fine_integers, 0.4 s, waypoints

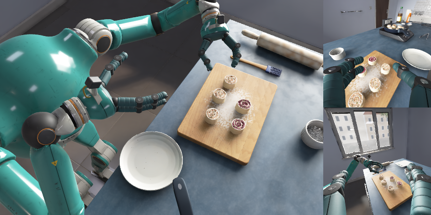R 387 77 348, 32 94 -7, 94 -33 -9, 126, tips 0 -75 146, 12 74 147, -12 74 147. L 488 370 186, 64 -65 -39, -73 -69 -5, 64, tips 0 44 145, 12 -37 146, -12 -37 146. Camera 643 -237 827, -30 47 -83, 85 53 0
38678,7681,34772,-15366,-9982,-13455,12610,0,-7487,14559,1151,7361,14675,-1152,7361,14675,48822,36956,18575,21298,-9586,14338,6398,0,4360,14537,1152,-3749,14644,-1151,-3749,14644

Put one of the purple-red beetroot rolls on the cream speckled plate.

38681,7684,34762,-15365,-9982,-13450,12610,0,-7487,14560,1151,7360,14675,-1152,7360,14675,52764,37816,15138,24689,-8984,12334,6292,0,4008,14585,1151,-3949,14644,-1152,-3949,14644
